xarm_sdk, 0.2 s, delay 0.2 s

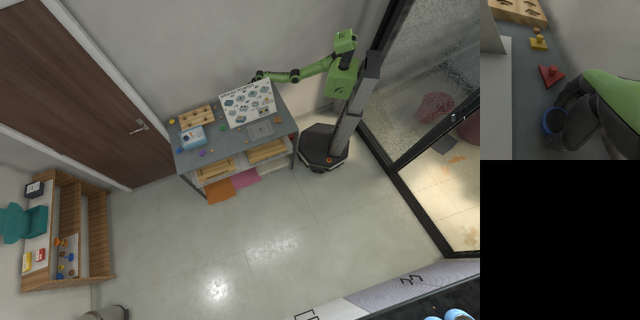R 751 -7 870, -1 21 -98, 100 2 -1, 43, tips 15 16 124, 24 73 126, 7 74 125, -10 40 60. Base. Camera 205 1260 2447, 25 -36 -90, -95 -28 -16
arm.set_servo_cartesian([751.3, -6.9, 869.7, -179.6, -11.9, 90.9])
arm.set_gripper_position(382)
arm.move_thumb(15.0, 15.6, 124.5)
arm.move_index(23.8, 73.5, 125.6)
arm.move_middle(6.6, 74.1, 125.4)
arm.move_ring(-10.0, 40.4, 60.3)
base.move(0.0, 0.0, 0.0)

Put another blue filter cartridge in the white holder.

arm.set_servo_cartesian([749.8, -6.2, 882.8, -178.7, -12.6, 89.7])
arm.set_gripper_position(250)
arm.move_thumb(16.3, 37.8, 120.4)
arm.move_index(22.4, 61.6, 123.3)
arm.move_middle(6.3, 62.8, 122.4)
arm.move_ring(-10.1, 41.7, 56.3)
base.move(0.2, 0.0, 0.0)
